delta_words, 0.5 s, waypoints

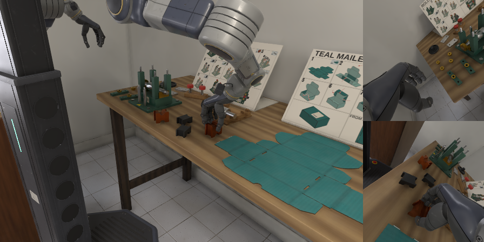R 110 377 803, 0 100 0, -69 0 73, 31, tips 15 22 125, 21 69 126, 4 69 126, -13 68 122, -28 67 109. L -422 168 1273, 0 100 0, -83 0 -56, 44, tips 15 -17 124, 21 -76 126, 4 -77 126, -13 -77 122, -28 -79 109. Base. Camera 411, 0 41 91, 100 0 0

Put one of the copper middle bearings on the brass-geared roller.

R up 9 away 1 close 18t502529491i499484496m501491497r500498499l500497500 L right 0 open 1t500501500i500500500m500501500r500500500l500500500
